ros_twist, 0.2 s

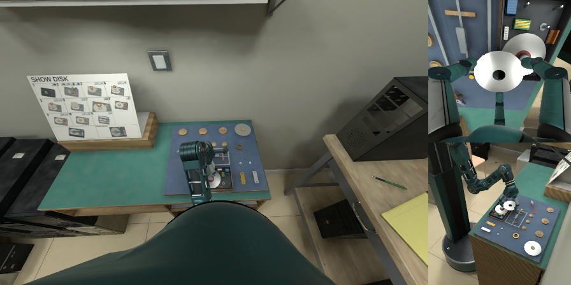R 428 93 928, 1 0 -100, -96 28 -1, 90, tips 0 -55 152, 45 26 152, -47 27 152. Base. Head 7 54. Camera 102 9 1576, 58 7 -81, 12 -99 0

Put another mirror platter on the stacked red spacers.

twist: {linear: {x: -0.112, y: -0.087, z: 0.004}, angular: {x: 0.02, y: 0.00, z: -0.16}}
gripper: {position: 0.076}
thumb: {thumb_x: 0.000, thumb_y: 0.000, thumb_z: 0.000}
index: {index_x: 0.000, index_y: 0.000, index_z: 0.000}
middle: {middle_x: 0.000, middle_y: 0.000, middle_z: 0.000}
cmd_vel: {linear: {x: 0.000, y: 0.000}, angular: {z: 0.00}}
head: {pan: 0.00, tilt: 0.00}
